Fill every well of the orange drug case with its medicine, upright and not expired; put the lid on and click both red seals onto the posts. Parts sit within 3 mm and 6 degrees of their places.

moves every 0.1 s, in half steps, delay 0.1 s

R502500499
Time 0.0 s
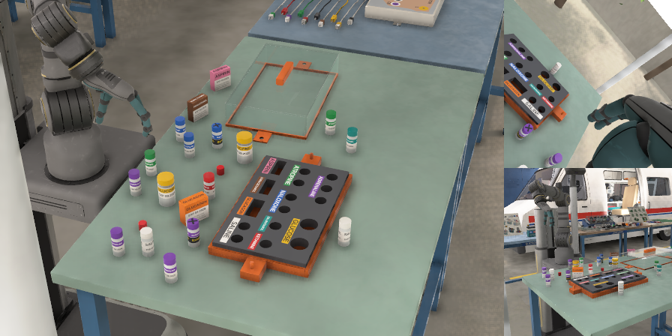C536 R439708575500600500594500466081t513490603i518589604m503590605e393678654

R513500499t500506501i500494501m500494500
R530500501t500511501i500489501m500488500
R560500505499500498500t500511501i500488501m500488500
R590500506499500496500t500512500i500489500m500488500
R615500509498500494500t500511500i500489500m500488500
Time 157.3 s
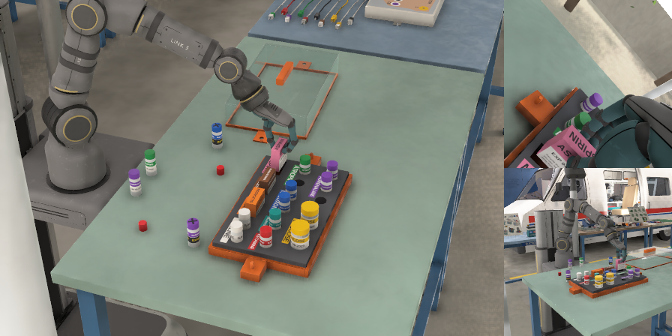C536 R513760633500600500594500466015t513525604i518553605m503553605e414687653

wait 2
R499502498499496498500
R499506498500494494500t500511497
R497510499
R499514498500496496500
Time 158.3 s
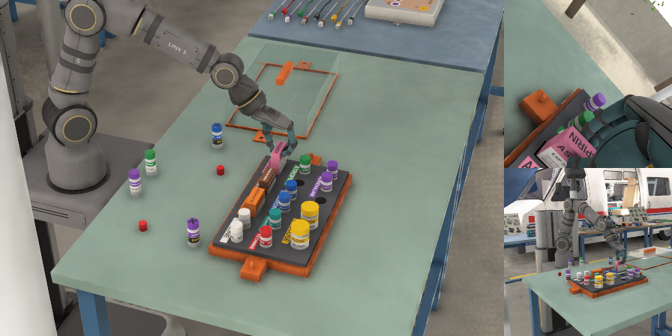C536 R513762633503600500595497469015t513525604i518553605m503553605e414687652

R499516498
R499518498
R499518496
R499518496
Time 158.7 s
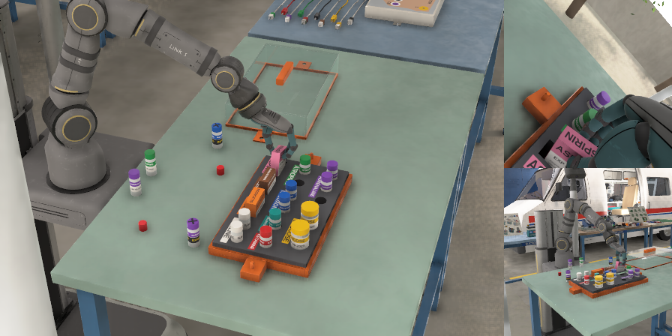C536 R513765634503600500595497469015t513525604i518553605m503553605e415688653

R498518494
R500498496
hold
hold
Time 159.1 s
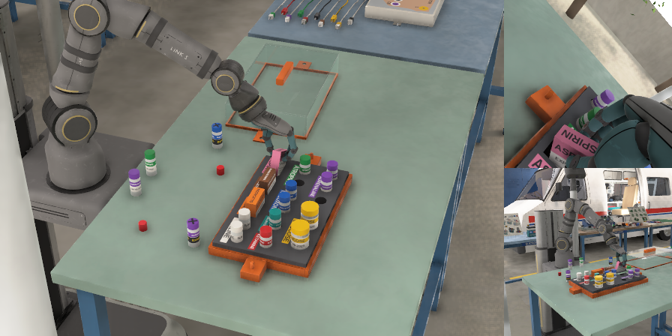C536 R513766634503600500595497469015t514525604i518553605m503553605e416688653

hold
R499498498
hold
R499500496
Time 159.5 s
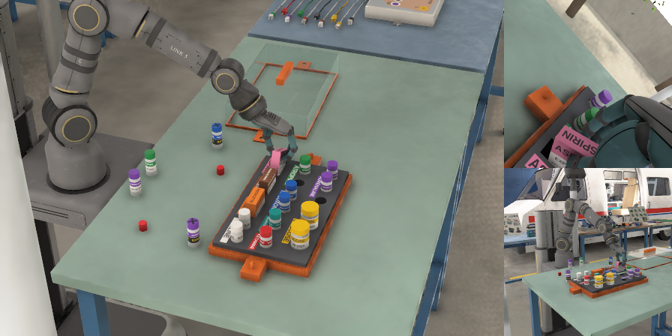C536 R513765633503600500595497469015t513525604i518553605m503553605e415688653

R499504496
R499508496t499511497i499492497m500496499
R499514498
R499516496
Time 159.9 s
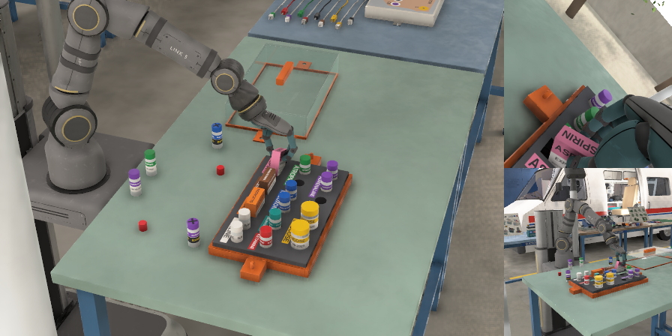C536 R513765633504600500595497469015t513526604i518553605m503553605e415688653

R499516496
R499496496
hold
hold
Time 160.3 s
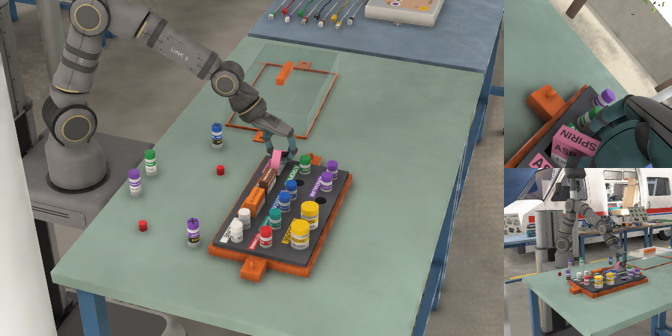C536 R513766634503600500595497469015t513526604i517553605m503553605e416688653

hold
hold
hold
R500488496
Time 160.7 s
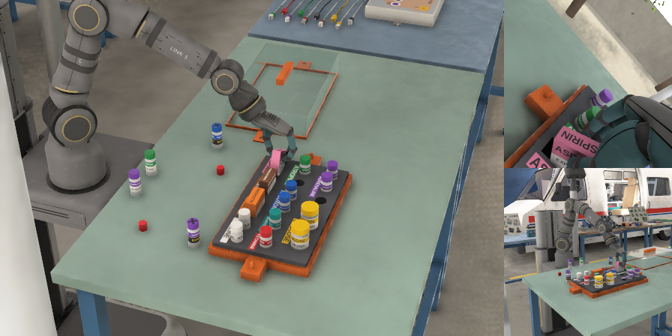C536 R513766633503600500595497469015t512525604i517553605m503553605e415688653

R500478496
R500468496
R499468498
R500478500
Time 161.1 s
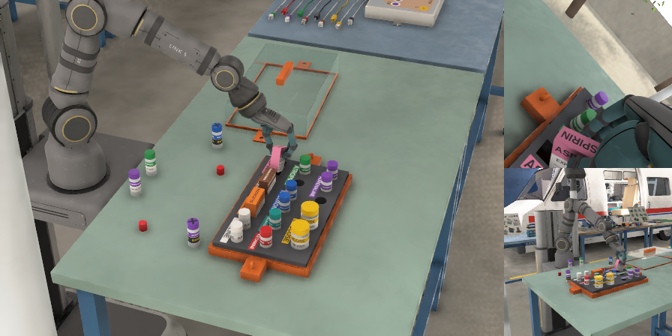C536 R513762633503600500595497469015t512525604i517553605m503554605e414687652

R500488500
hold
hold
hold
R499500498502500499500
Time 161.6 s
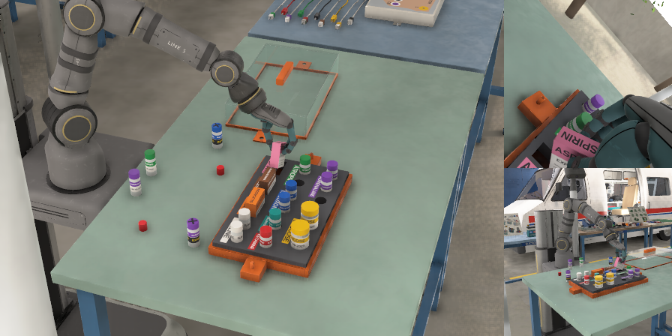C536 R513760633503600500595497469015t512525604i517553605m503554605e413687652

R499500498507500497500
R499502496515500494500
R498502494525502492500
R497504493534502489500
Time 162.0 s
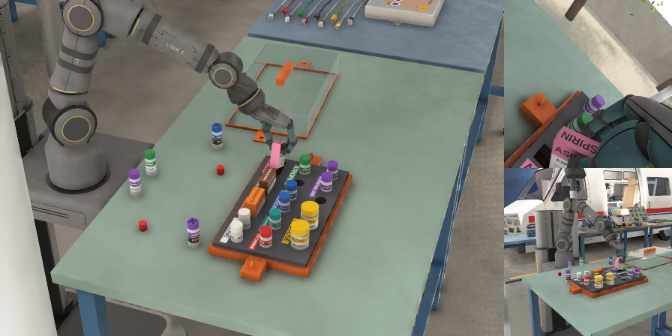C536 R513761633506600506595497469015t512525604i517553605m503554605e413687650

R496504491542502486500
R496504491547502484500
R498504490548502481500
R499502492547502482500
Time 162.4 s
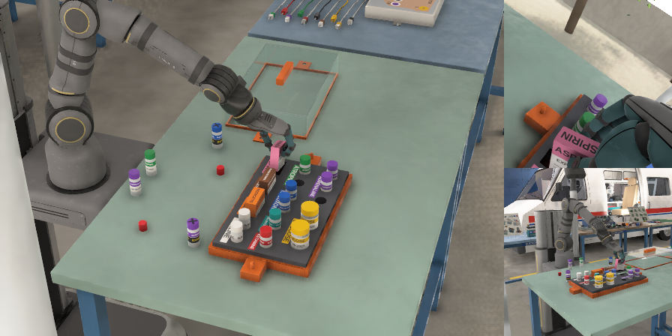C536 R512761633513595529594497467015t512525604i517553605m503554605e413687647

R499502492539502485500
R500502494530502488500
R500504496518502491500
R501508497
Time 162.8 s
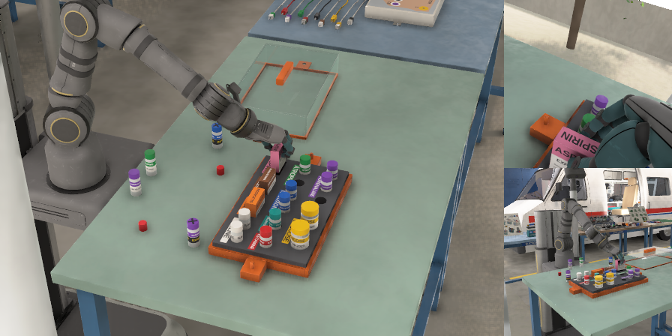C536 R513762632520587546594497465015t512525604i517553605m503554605e414687645

R500512500
R499514498502500499500
R499516498
R499516498
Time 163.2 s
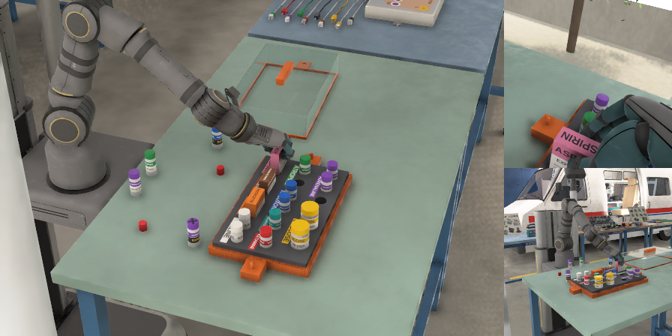C536 R512764633521586547594496465015t512525604i517553605m503554605e415688644

R499516498
R502514499
R502514499
R502514499
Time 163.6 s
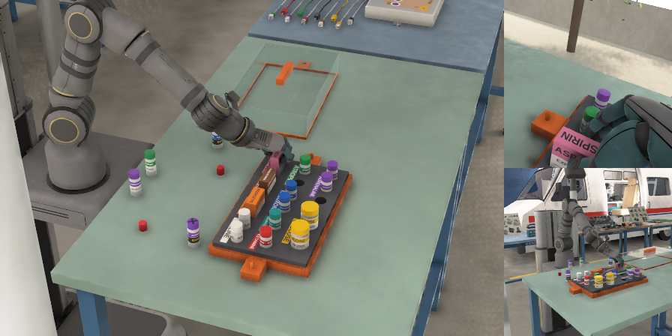C536 R513766633521585547594496465015t512525604i517553605m503554605e416688644

R499516498
R499514498
hold
hold
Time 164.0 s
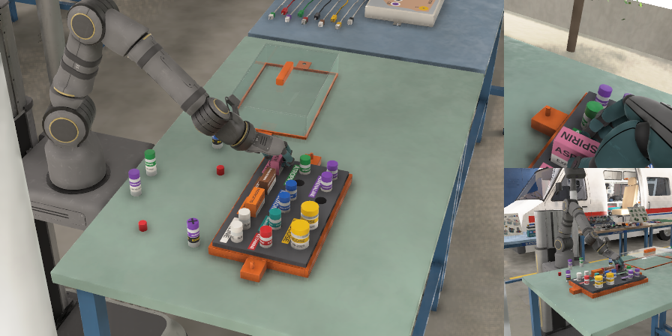C536 R513769632521586547594496465015t512525604i517553605m503554605e417688644

hold
Rt501509497i500494498
Rt500504499i500497499m500498499
Rt500499500i500501500m500501500
Rt500499500
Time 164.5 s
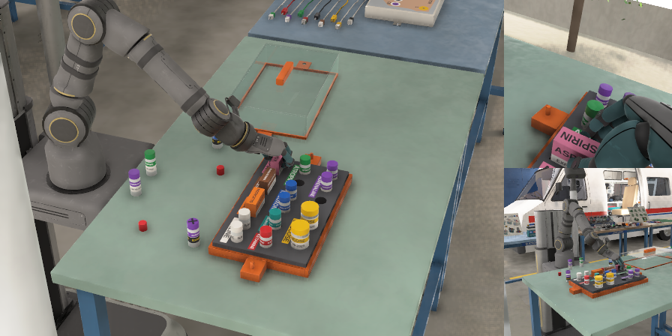C536 R513769633521586547594496465018t512524604i517554605m503554605e417688644

Rt500499500i500502500m500502500
R500496500t500498500i500502500m500503500
R500480500t500495500i500505500m500505500
R497458499500498500500t500490500i500510500m500510500
R486430497496492501500t501490500m500509500
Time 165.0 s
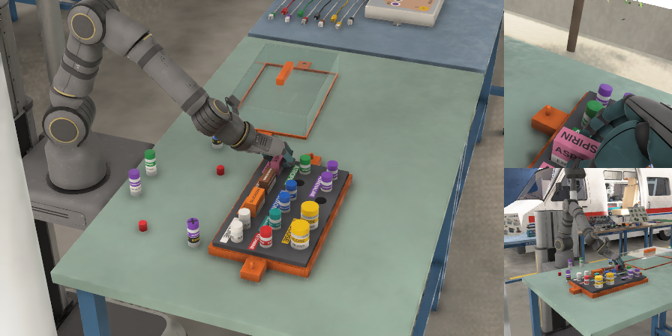C536 R513767633521585547594496465024t512521604i517558605m503558605e416688644

R469414493494484502500i500507500
R446422489489472504500
R426444486487462505500t500499500
R414470484483456507500
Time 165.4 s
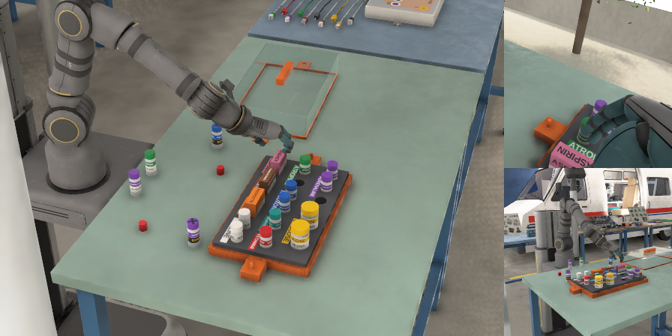C536 R507755632516587546597496474041t513512604i517566605m503566605e407686644

R408486484482452505500
R408494484482452503500
R407498487482450503500
R406500485481452501500
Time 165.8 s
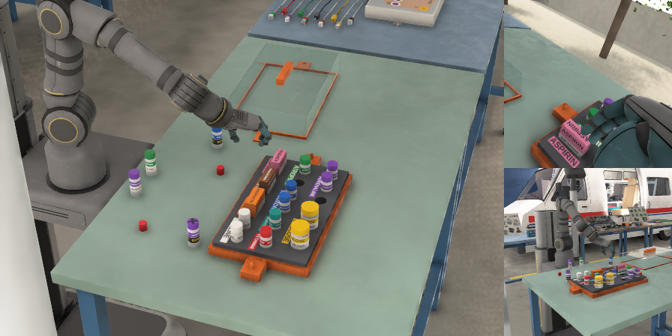C536 R493753629503592539600497499041t513512604i517566605m503566605e400685644

R407500487481450501500
R406500485482450498500
R407500487482450498500
R407500487481450496500
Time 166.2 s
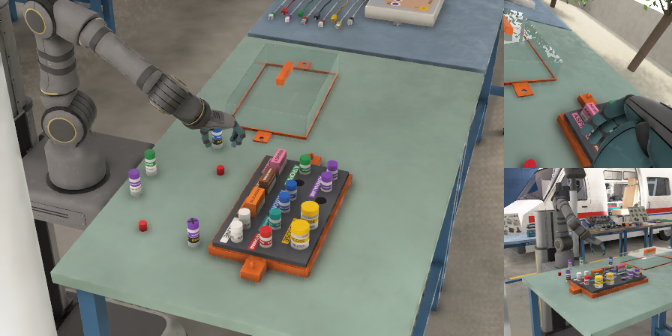C536 R477753627494596529596498526041t513512604i517566605m503566605e393685645

R407500487483452494500
R406500485483452494500
R406500485484452491500
R406500485484450491500e443510503
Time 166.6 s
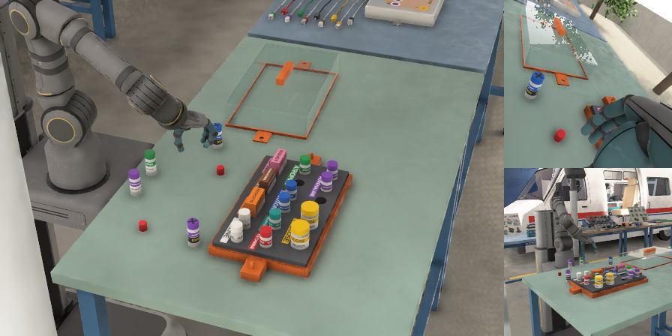C536 R462753624492598518586498550041t513512604i517566605m503566605e385686646

R405500488486450491500
R405502488485450489500
R407506487485452489500
R411516485487454488500
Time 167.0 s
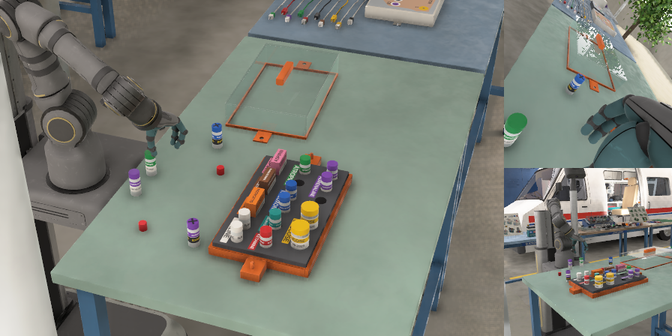C536 R447753622494600507570499572041t513512604i517566605m503566605e375688647

R418530487489458489500
R438540490493468492500
R463542493496478495500
R484532498
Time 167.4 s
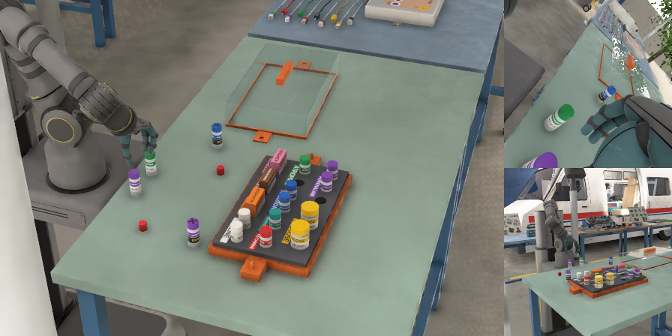C536 R435758620500600501553500585041t513512604i517566605m503566605e369690647

hold
hold
hold
hold
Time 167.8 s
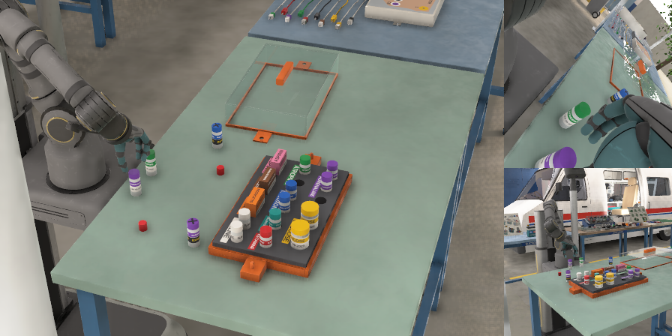C536 R433761620500600500550500587041t513512604i517566605m503566605e370690647

hold
hold
hold
R504500499
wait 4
R499516498t500505500i501495500m501495500
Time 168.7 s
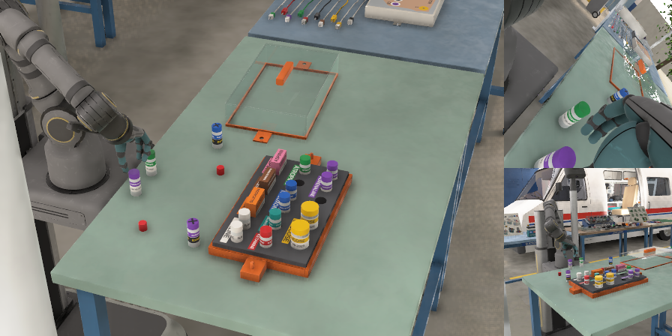C536 R434761620500600500550500587041t513512604i517566605m503566605e370690647

R499530498
R499542498t500505500m500495500
R500540500t500505500i500496500m500495500
R499528498t500504500i500496500m500495500
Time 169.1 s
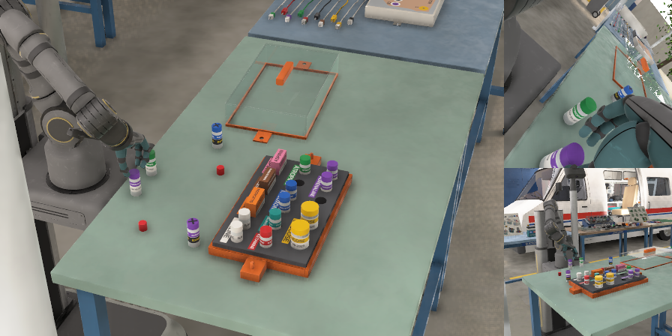C536 R433766620500600500550500587031t513518605i518561605m503560605e372689646

Rt500504500i500496500m500495500
Rt500504500i500496500m500495500
Rt500505500i500496500m500495500
R502500499t500505500i500496500m500495500
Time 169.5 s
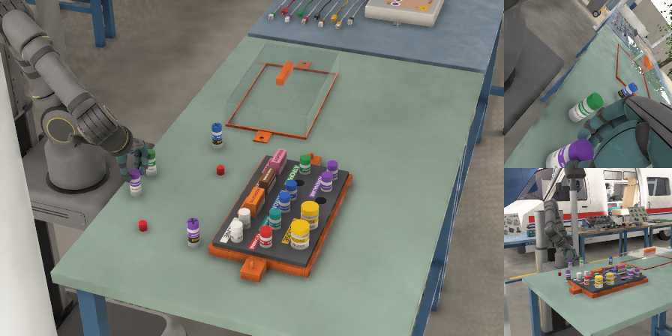C536 R433768620500600500550500587021t513522605i518556605m504555606e373688646

Rt499500500i500496501m500499500
Rt500502499i499500500m500498499
Rt500509498i499496499m500496499
Rt502517495i499493497m500494498
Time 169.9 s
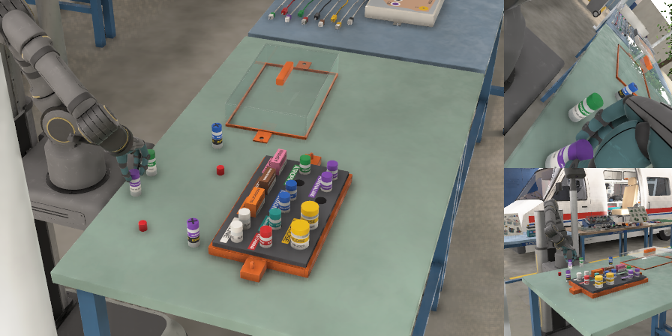C536 R433768620500600500550500587019t513522605i517554605m503554606e373688646

Rt502521493i500489496m500493497
hold
Rt501516495i500490497
R502490499t500513497i499492498
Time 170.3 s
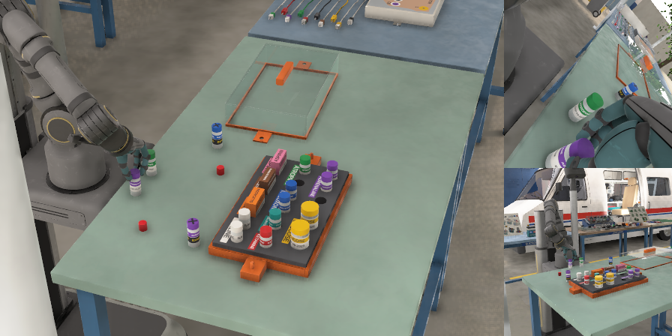C536 R433768620500600500550500587016t513525604i518554605m503553606e373688646

R502472499
R502444499m501494498
R502414499t501514496
R516398496500506500500
